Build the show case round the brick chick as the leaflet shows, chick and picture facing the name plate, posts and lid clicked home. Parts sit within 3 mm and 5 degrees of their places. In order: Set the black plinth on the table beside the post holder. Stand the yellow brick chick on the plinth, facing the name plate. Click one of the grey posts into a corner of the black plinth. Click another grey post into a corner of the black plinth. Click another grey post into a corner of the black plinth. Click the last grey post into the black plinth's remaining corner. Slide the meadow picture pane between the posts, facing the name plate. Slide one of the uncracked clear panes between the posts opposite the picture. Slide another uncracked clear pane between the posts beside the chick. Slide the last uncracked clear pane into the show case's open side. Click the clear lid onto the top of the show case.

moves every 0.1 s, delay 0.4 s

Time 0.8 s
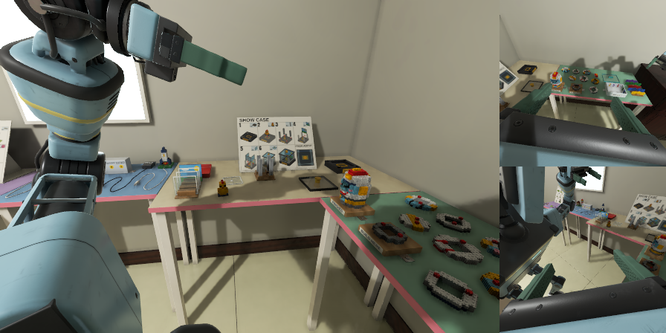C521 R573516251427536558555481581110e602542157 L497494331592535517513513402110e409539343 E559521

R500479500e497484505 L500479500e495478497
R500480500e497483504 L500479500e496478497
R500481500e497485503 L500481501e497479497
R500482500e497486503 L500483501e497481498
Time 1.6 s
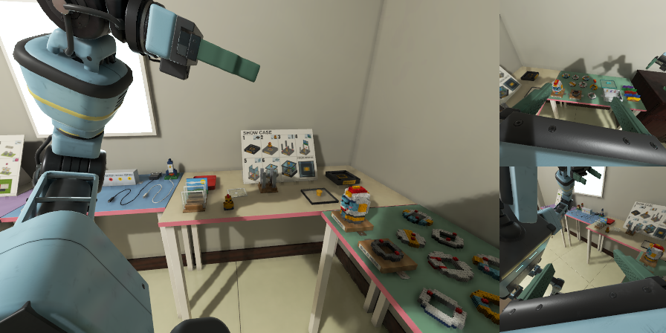C521 R578516253427537558555480581110e604547166 L501493334592535517513513402110e410537343 E559521

R500478500e497481503 L500478500e496476497
R500478501e497481504 L500477500e496475496
R500481500e497483503 L500480500e497478497
R500481500e497483503 L500481501e497479498
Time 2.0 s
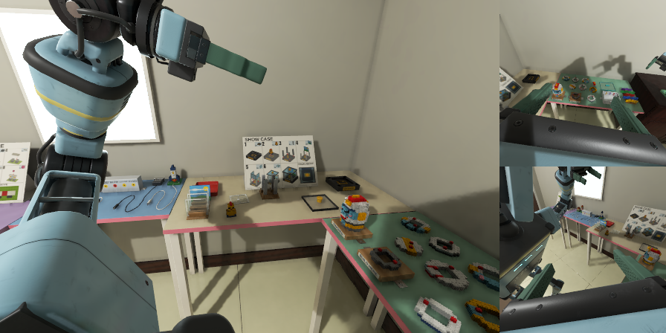C521 R580516255427537558555480581110e605549169 L503493335592534517513513402110e411536343 E559521

R501478500e497481504 L500479501e496476497
R501479501e497482504 L501480501e495476497
R500484501e496485502 L501484500e496480498
R501491500500500501500e497491501 L501490501500499501500e497486499
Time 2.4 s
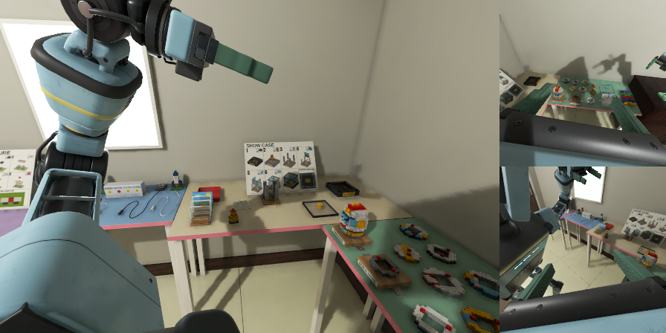C521 R582516256427537558555480581110e606550172 L506494337592534517513513402110e411536343 E559521

Re499498502 L501496501e499492499
R501501501 L501500500e499498499
hold
L499499500
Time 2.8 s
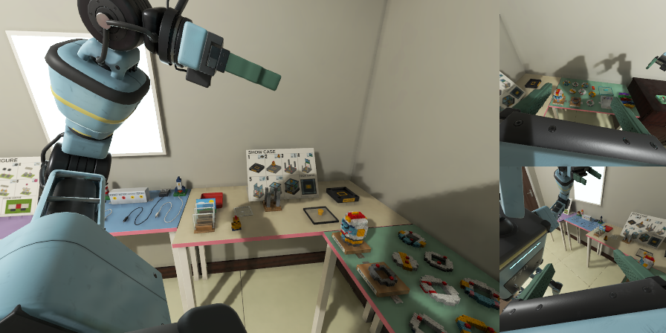C521 R585519258427536558555480581110e607554175 L509497339592535517513513402110e412537344 E559521

hold
hold
B501501500
B505504501
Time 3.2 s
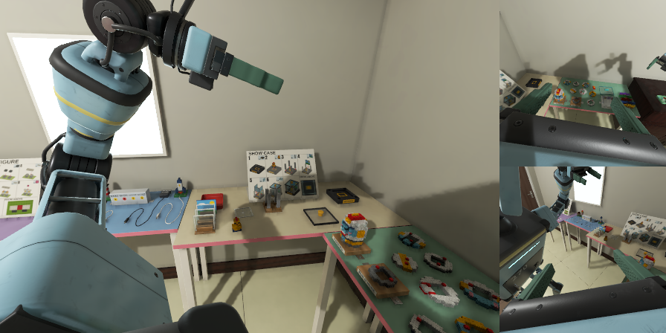C521 R585519258427536558555481581110e607554175 L509497339592535517514513402110e412537343 E559521

B510508502
B514512504
B518516505
B522519505
B526522506
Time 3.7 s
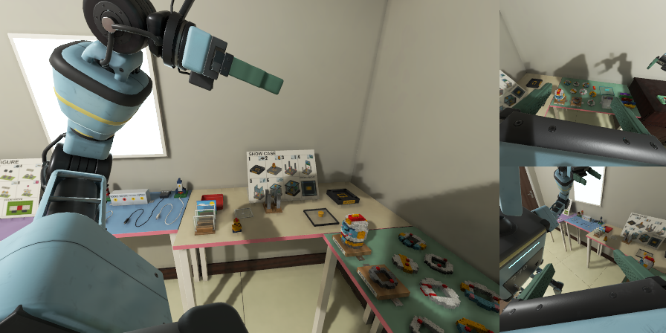C521 R585519258427536558555480581110e607554176 L509497339592535518514513402110e412537344 E559521

B530525507
B533528508
B536530509
B538532509
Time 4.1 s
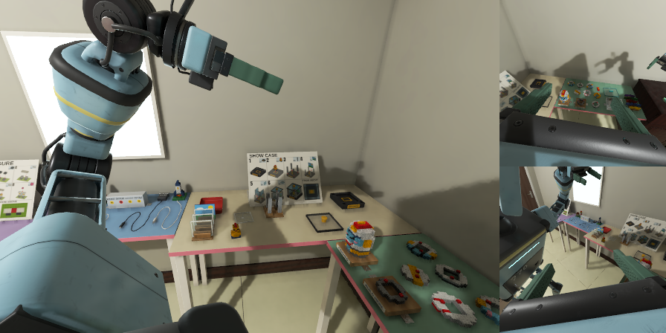C521 R585519258427536558555481581110e607554176 L509497339592535517514513402110e412537344 E559521

B541535510
B543537510
B544537510
B544538511
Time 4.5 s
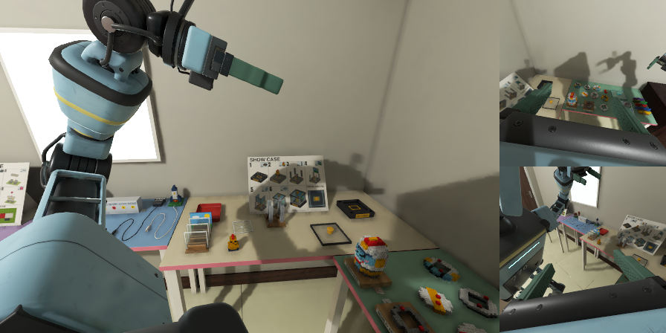C521 R585519258427536558555481581110e607554175 L509497339592535517514513402110e412537344 E559521

B545538511
B546539511
B545539511
B544538511
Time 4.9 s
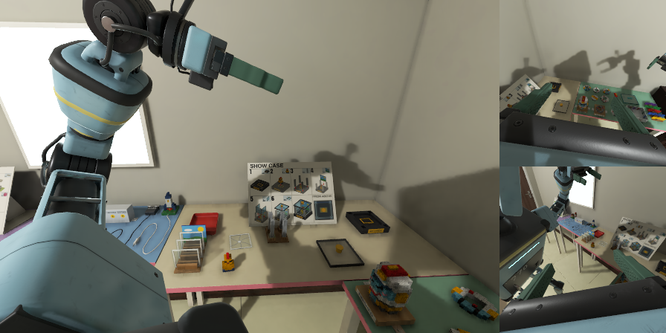C521 R585519258427536558555481581110e607554175 L509497339592535517514513402110e412537343 E559521

B543536510
B541535510
B539534510
B537531509
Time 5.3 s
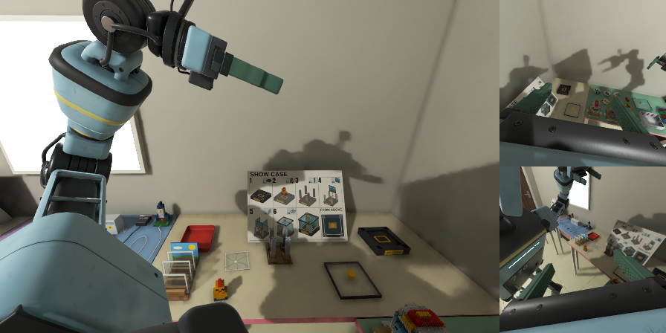C521 R585519258427536558555481581110e607554175 L509497339592535517514513402110e412536343 E559521

B535529508
B531527507
B527524507
R499499499 B524520506
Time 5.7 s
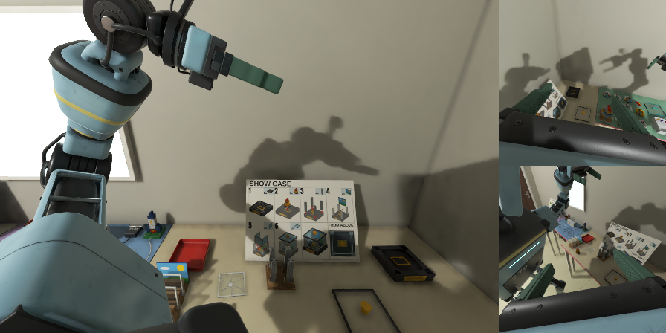C521 R585519258427536558555481581110e607554175 L509497339592535517514513402110e412536343 E559521

B520517505
B516513503
B512509503
B507506502
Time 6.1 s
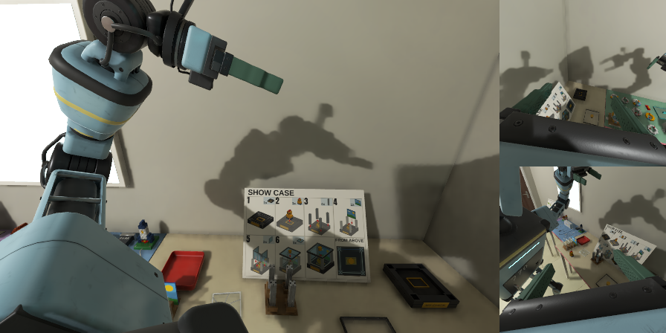C521 R585519258427536558555481581110e607554175 L509497339592535517514513402110e412536343 E559521

hold
hold
hold
hold
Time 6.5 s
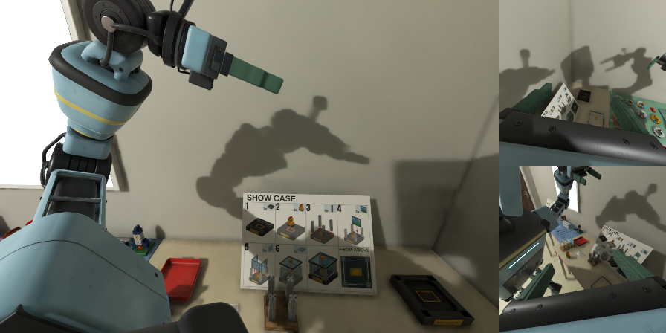C521 R585519258427536558555481581110e607554175 L509497339592535517514513402110e412536343 E559521

hold
hold
hold
hold
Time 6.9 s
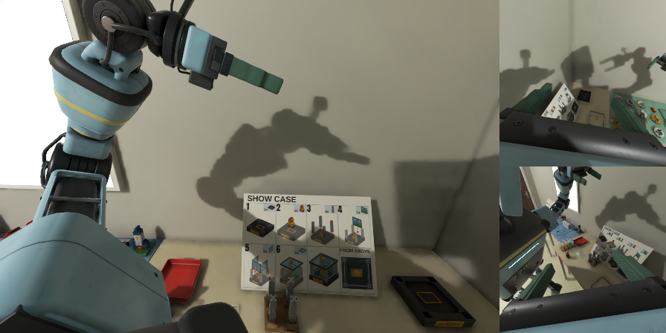C521 R585519258427536558555481581110e607554175 L509497339592535517514513402110e412537344 E559521

E492505
E471521
E439544
E405567
E379585
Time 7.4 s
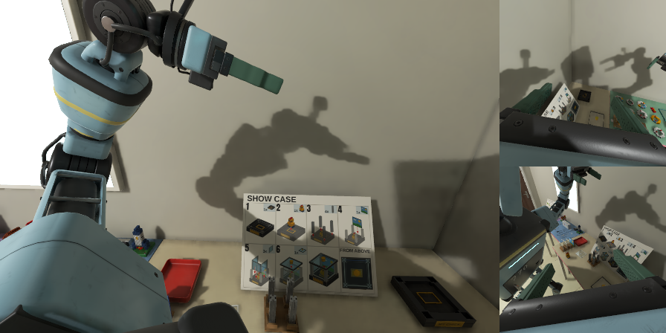C521 R585519259427536558555481581110e607554176 L508497339592535518514513402110e411536343 E558521

E366595
E367595
E382584
E410564
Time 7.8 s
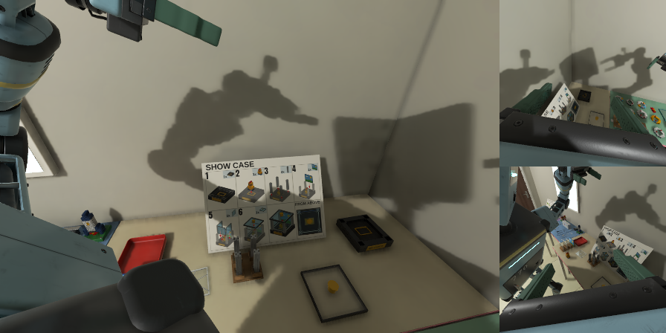C535 R570514287412536530524481595110e619549216 L471491336580535548547513412110e378531307 E538535

E446538
hold
hold
hold
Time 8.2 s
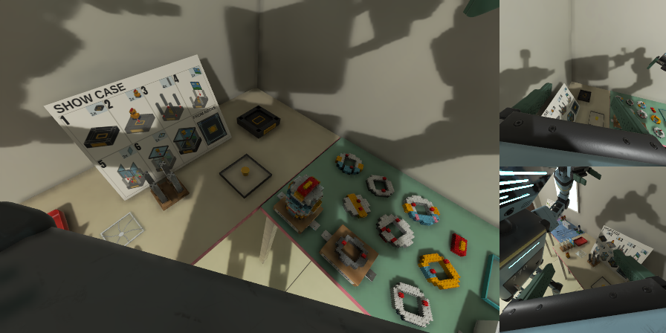C557 R532507318409536481473481594110e610542281 L421484310545535582584513448110e356524238 E508557

hold
hold
hold
hold
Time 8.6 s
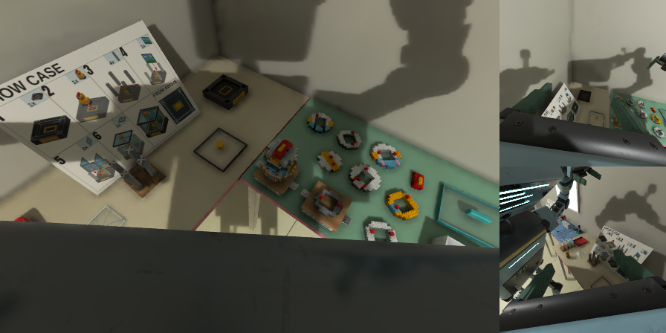C560 R524506321411536473464481591110e605541292 L415483303538535586589513456110e356523226 E503560

L499500501
L498501503500500499500
L496503505499499498500
L494505508499499497500
L492506511499498496500
L490508513499498496500
L489510516499498495500
L488512519498498494500
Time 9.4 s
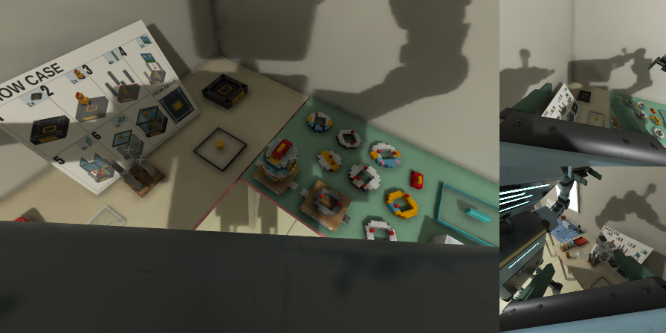C560 R524506321411536473464481591110e605541292 L413484305538535586589511456110e356525227 E503560

L488514521498498494500
L489517523498497494500
L490520526497497494500
Re501500500 L492522528497498494500e500515512
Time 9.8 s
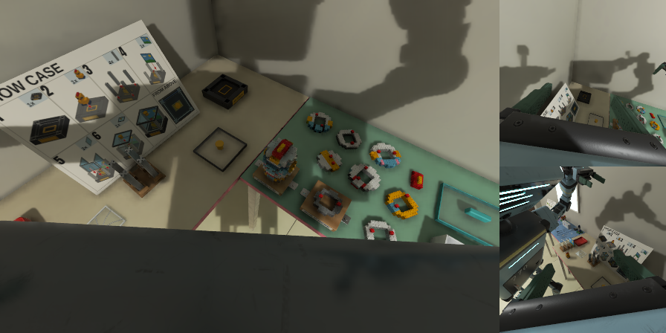C560 R524506321411536473464481591110e605541292 L409488311538534586591504459110e355530230 E503560

L495525529497499493500e501519517
L498529534497499493500e503521523
L502533537496499494500e504520523
L506533534496499495500e505516521
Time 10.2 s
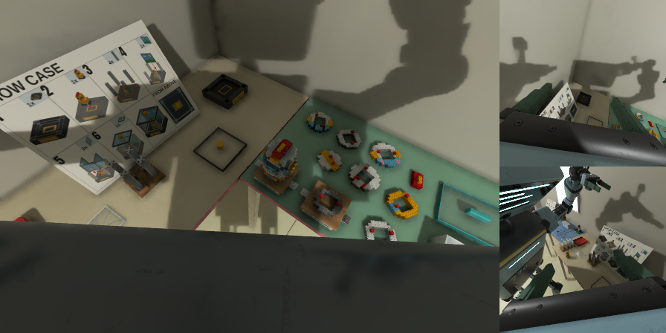C560 R524506321411536473464481591110e605541292 L404496321538534586592494462110e355535233 E503560

L511533533496500496500e506516522
L515532532496501497500e507513522
L520534532496502498500e508512523
L524534531496502499500e509510524
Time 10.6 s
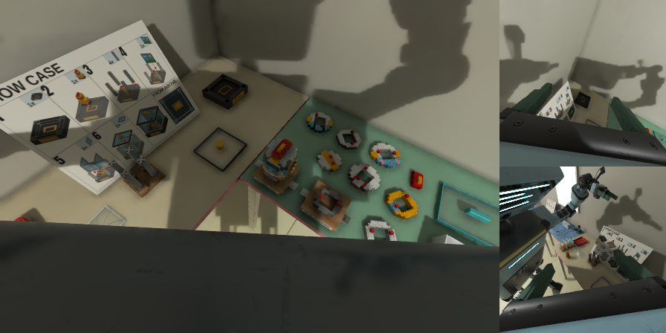C560 R524506321411536473464481591110e605541292 L405508335540535585592483463110e356544242 E503560

L528534529496502500500e510510524
L531532526497503501500e512507525
L534533524498504502500e513506525
L535531521498504503500e513503524
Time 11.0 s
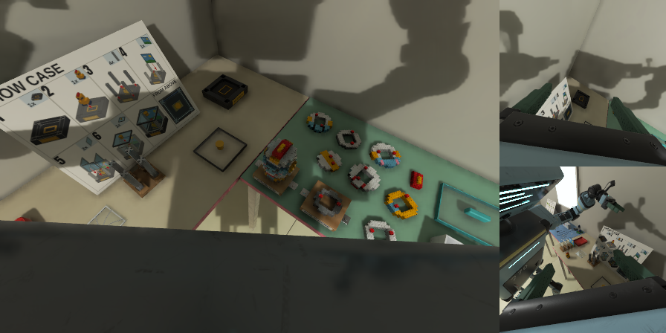C560 R524506321411536473464481591110e605541292 L412523350543538582590477463110e360550253 E503560

L536529518498504504500e513501523
L536527516499504505500e513501521
L536526513499504506500e514500521
L535524511500504506500e513497519
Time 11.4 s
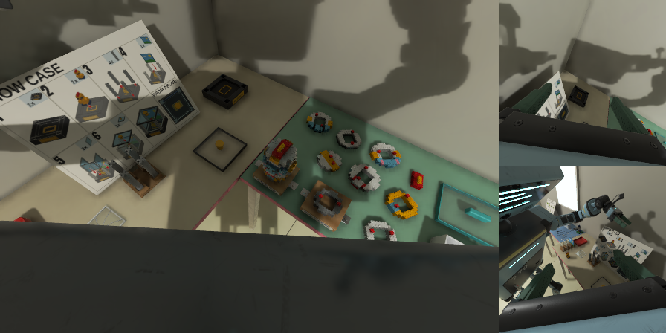C560 R524506321411536473464481591110e605541292 L427537361547543577588478459110e365552264 E503560

L532523509500504505500e512498517
L530521507500504505500e512497516
L527519505501504506500e512496515
L524516504501504506500e511496513
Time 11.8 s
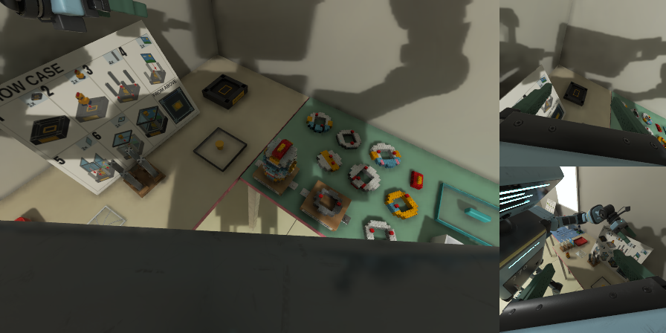C560 R524506321411536473464481591110e605541292 L442549368548548574587484454110e371552273 E503560

L521515503501504505500e509495511
L517513503501503505500e508493510
L514511502500503504500e507496508
L511508501500502503500e506498506
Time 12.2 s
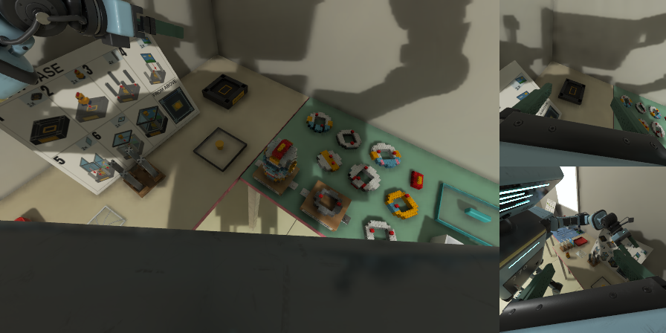C560 R524506321411536473464481591110e605541292 L455557371548551571585492448110e376551280 E503560

L509506500501501502500e504498504
L505504500501501502500
hold
hold
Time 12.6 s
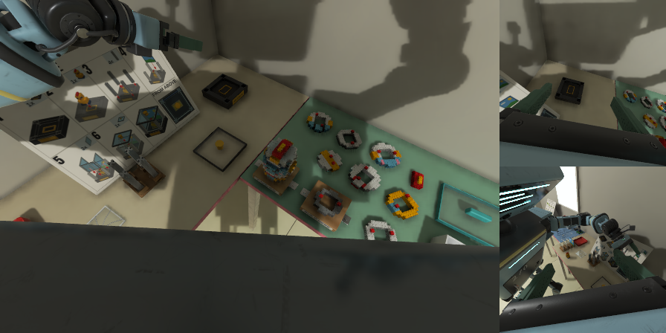C560 R524506321411536473464481591110e605541292 L462563372548554569583498444110e379549283 E503560

L504509505500500500460
L508519511500500500460
L513529517499500500460
L514534521500500500460
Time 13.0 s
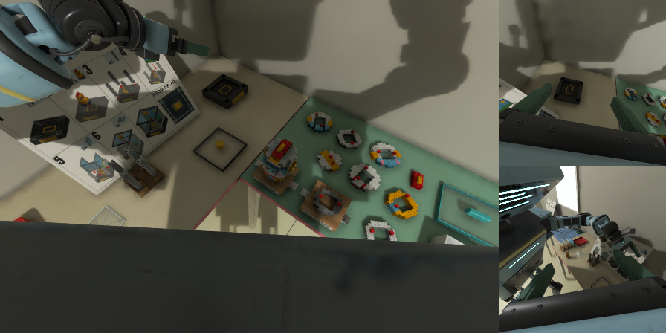C560 R524506321411536473464481591110e605541292 L464564372547554569582500443110e380548284 E503560

L516537523500500500464
L516538524e523515513
L517539524e525514513
L516538523e527516512
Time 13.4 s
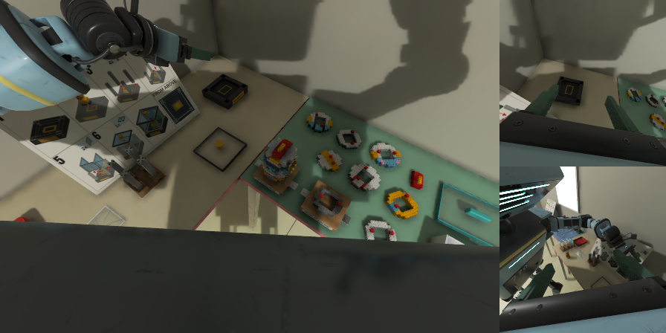C560 R524506321411536473464481591110e605541292 L468573377547555569582500443073e386554288 E503560

L517539523e529517510
L516538524e532515511
L515536522e532513510
L514532520e532511508
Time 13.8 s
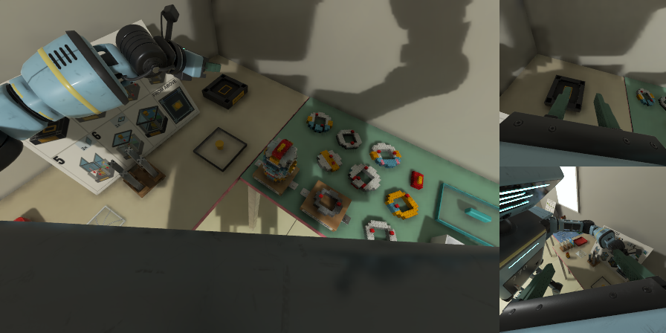C560 R524506321411536473464481591110e605541292 L476590388548555569582500443044e397561294 E503560

L511524515e527508506
L507516510
L503508506
L500503502
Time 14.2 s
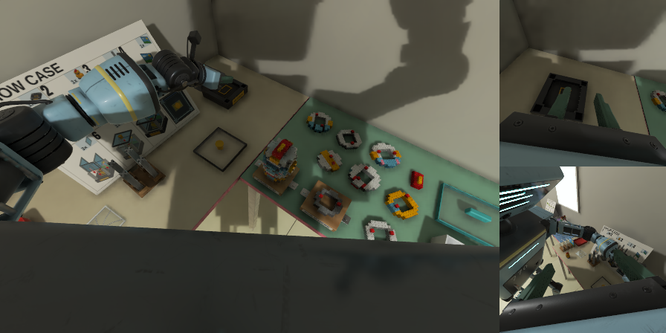C560 R524506321411536473464481591110e605541292 L483606398548555569582500443044e412566299 E503560

hold
hold
hold
L504505501
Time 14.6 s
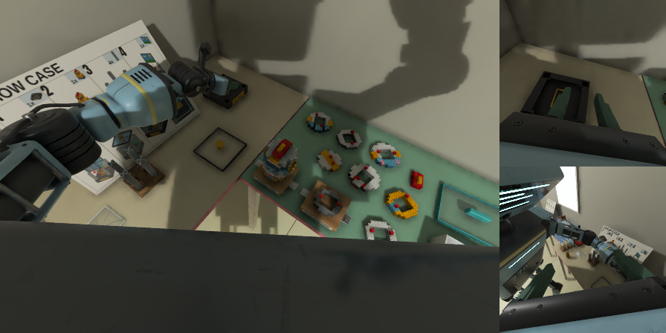C560 R524506321411536473464481591110e605541292 L486613402548555569582500443044e417568300 E503560

L508511502500501500500
L510517503
L509520504500501500500
L507520502
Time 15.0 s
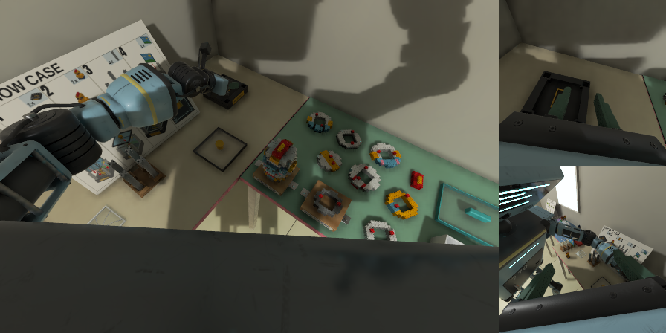C560 R524506321411536473464481591110e605541292 L486613402548555569582500443044e418568300 E503560

L503517501
L501513500
L500510500
L500505500
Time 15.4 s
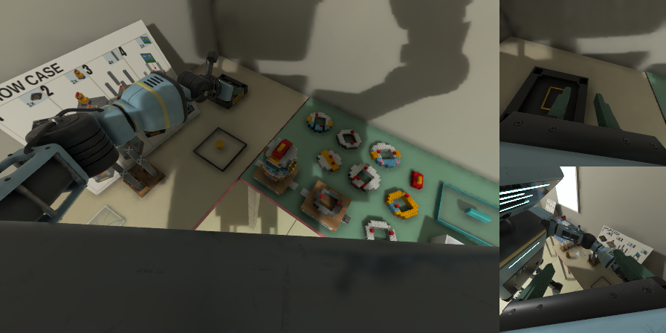C560 R524506321411536473464481591110e605541292 L490621403549555568581500442044e425572301 E503560

hold
hold
L500502500499500500460
L500503500499500500460
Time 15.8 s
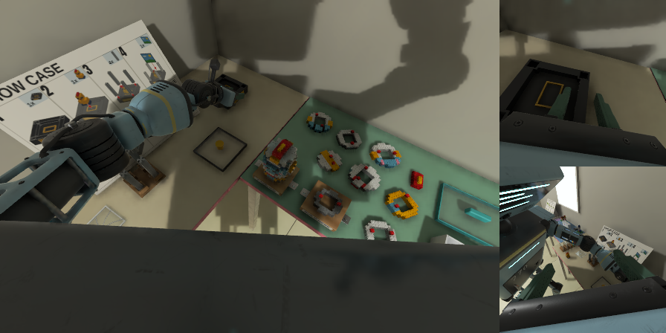C560 R524506321411536473464481591110e605541292 L490625403549554568581500442044e428574300 E503560

L500503500500500500460
L499503499500500500471
hold
hold
hold
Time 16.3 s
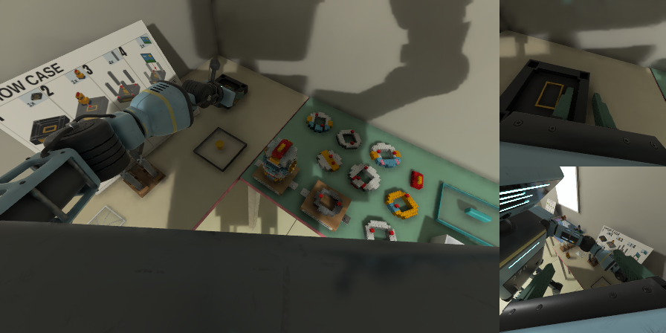C560 R524506321411536473464481591110e605541292 L490625403549554568581500442022e428574300 E503560

hold
L499493499
L499482499
L500463501500500500500
L501450501
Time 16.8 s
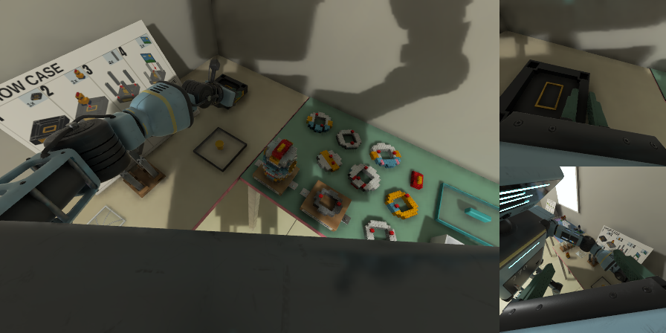C560 R524506321411536473464481591110e605541292 L490625403549554569581500442018e428574300 E503560

L500444500
L500444500e485473505
L500444500e488472505
L501445500e491473504
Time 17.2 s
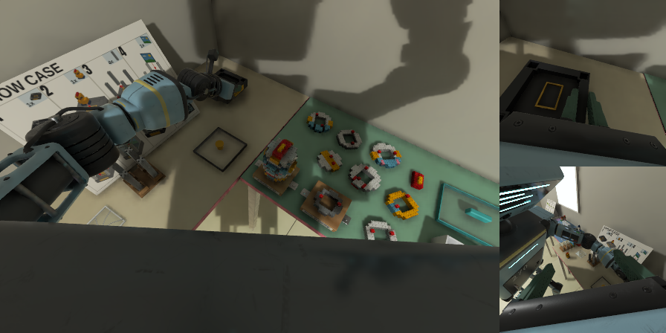C560 R524506321411536473464481591110e605541292 L490612403549555568582498442018e422568301 E503560

L500449500e494476504
L500452500e497478504
L500464500e498483502
L500475500e499488501
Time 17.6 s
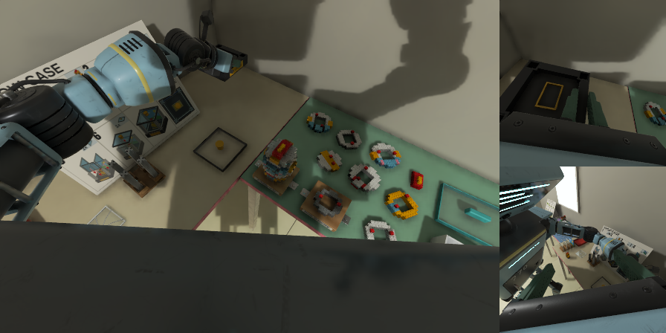C560 R524506321411536473464481591110e605541292 L490589403549555568582498442018e417556303 E503560

L500488500
hold
hold
hold
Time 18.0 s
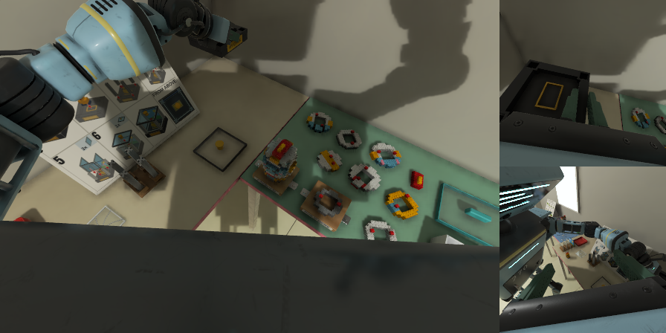C560 R524506321411536473464481591110e605541292 L490574403549555568581499442018e416549304 E503560

hold
B494500500
B484500501
L499497497502500501500 B472501501
B461501501
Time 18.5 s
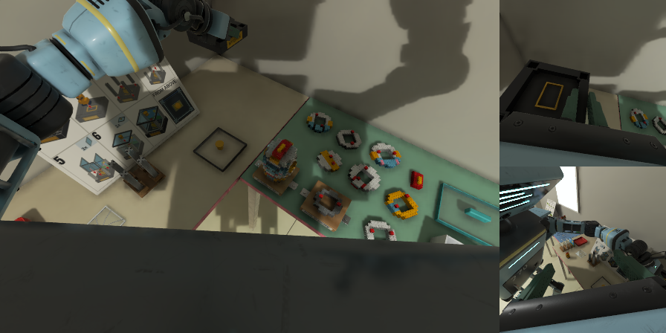C560 R524506321411536473464481591110e605541292 L490573403549555568581499442018e416549304 E503560

B452501501
B445501502
B439501502
B436501502
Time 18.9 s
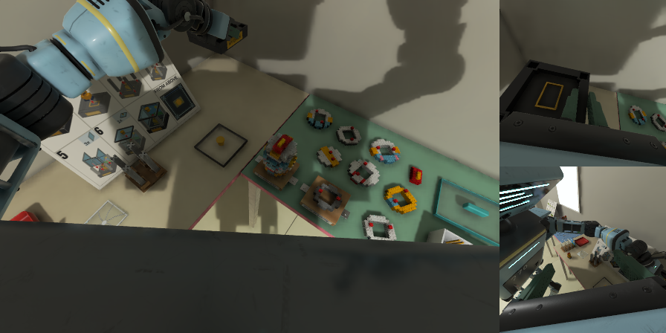C561 R524506321411536473464481591110e605541288 L490573403549555568581499442018e415549301 E503560

B435501502
B436501502
B439501502
B443501502
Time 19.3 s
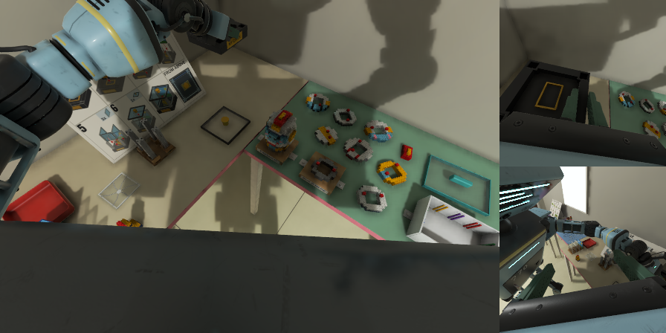C560 R524506321411536473464481591110e605541288 L490573403549555568581499442018e415549300 E503560

B450501502
L500498500 B459501502
B469501501
B479501501
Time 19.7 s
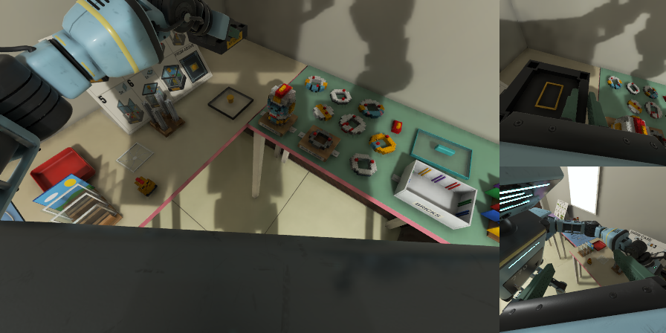C560 R524506321411536473464481591110e605541289 L490573403549554568581499442018e415549301 E503560

B491500500
hold
hold
hold
